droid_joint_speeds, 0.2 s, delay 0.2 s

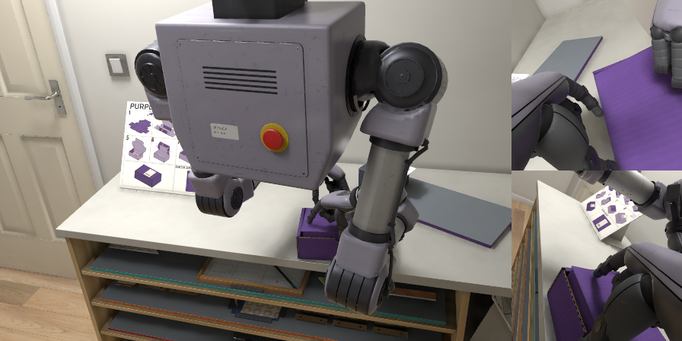R joints -22 -8 109 -137 75 105, 285 4 87, 2 25 -97, 41 88 24, 64, tips 14 -7 124, 25 100 126, 5 43 74, -11 40 66, -27 38 59. L joints 9 -3 85 -145 90 120, 416 39 83, -23 -7 -97, -40 92 3, 37, tips 14 -11 125, 24 -82 126, 5 -44 74, -11 -40 66, -27 -38 60. Torso joints 634. Base. Camera -710 -360 829, 77 43 -47, 44 -89 -9

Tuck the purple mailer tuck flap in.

[-0.04, 0.00, -0.06, 0.05, -0.12, -0.05, 0.33, 0.000, 0.000, 0.000, 0.000, 0.000, 0.000, 0.000, 0.000, 0.000, 0.000, 0.000, 0.000, 0.000, 0.000, 0.000, 0.00, 0.00, 0.00, 0.00, 0.00, 0.00, 0.60, 0.000, 0.000, 0.000, 0.000, 0.000, 0.000, 0.000, 0.000, 0.000, 0.000, 0.000, 0.000, 0.000, 0.000, 0.000, 0.000, 0.000, 0.000, 0.00]
